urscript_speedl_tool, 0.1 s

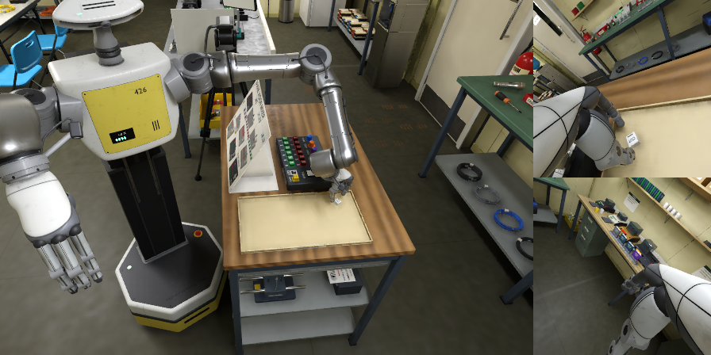R -300 476 312, 0 100 0, 57 0 -82, 104, tips 9 -10 133, 25 112 135, 7 113 135, -11 113 131. L 290 857 813, 0 100 0, -79 0 -62, 24, tips 14 -23 134, 16 -79 136, 6 -47 80, -11 -43 71. Base. Camera 899, 2 69 73, 100 -3 0

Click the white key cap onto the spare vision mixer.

speedl(in_tool([-0.001, -0.003, -0.001, 0.00, 0.00, 0.00]), a=5) # right
rq_move(0) # right
set_thumb([0.000, 0.000, 0.000]) # right
set_index([0.000, 0.000, 0.000]) # right
set_middle([0.000, 0.000, 0.000]) # right
set_ring([0.000, 0.000, 0.000]) # right
speedl(in_tool([0.010, 0.001, 0.041, 0.00, -0.01, 0.05]), a=5) # left
rq_move(212) # left
set_thumb([0.005, -0.030, 0.000]) # left
set_index([0.001, 0.023, 0.000]) # left
set_middle([0.000, 0.000, 0.000]) # left
set_ring([0.000, 0.000, 0.000]) # left
set_base([0.000, 0.000, 0.00])
